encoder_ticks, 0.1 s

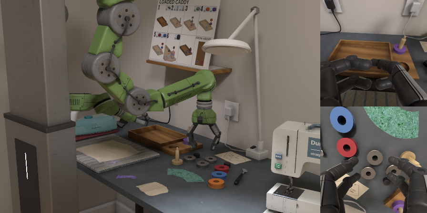R joints 14 -24 55 72 134 129 1, 424 -284 89, 0 0 -100, -49 87 0, 56, tips 19 -36 146, 18 36 146, -18 36 146, -18 -36 146. L joints -49 -34 12 111 110 58 -40, 428 39 129, 89 -8 -44, -9 -100 0, 0, tips 0 0 147, 18 -11 108, -18 -11 108, -18 11 108. Torso joints 751. Base. Camera -906 -1354 665, 69 68 -24, 70 -71 0
2206,1771,2675,2866,3567,3513,2054,56,19,-36,146,18,36,146,-18,36,146,-18,-36,146,1494,1666,2190,3307,3294,2704,1596,0,0,0,147,18,-11,108,-18,-11,108,-18,11,108,751,0,0,2048

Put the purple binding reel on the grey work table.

2131,1817,2678,2827,3565,3525,2021,57,19,-35,146,18,37,146,-18,37,146,-18,-37,146,1494,1666,2190,3307,3295,2703,1596,0,0,1,147,18,-11,108,-18,-12,108,-18,12,108,751,0,0,2048
